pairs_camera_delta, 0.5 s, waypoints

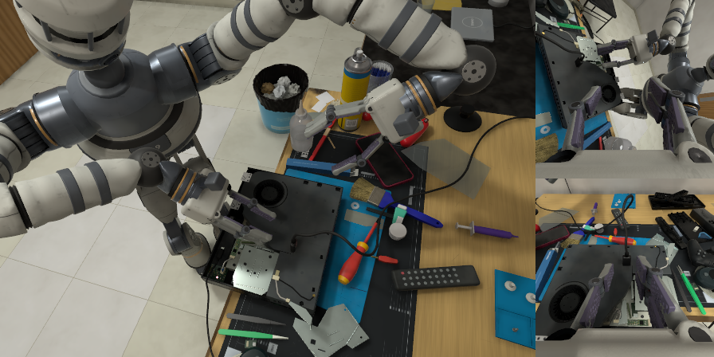R -10 88 617, 85 46 26, -29 81 -51, 36. L 103 -52 560, -80 45 40, -58 -76 -31, 75. Camera 1440, -10 -56 -82

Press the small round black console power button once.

R: position x=-64 y=-33 z=+42 rotation rx=+1.2 ry=-4.1 rz=+3.3 grip=-35 | L: position x=+0 y=+0 z=+0 rotation rx=+0.0 ry=+0.0 rz=+0.0
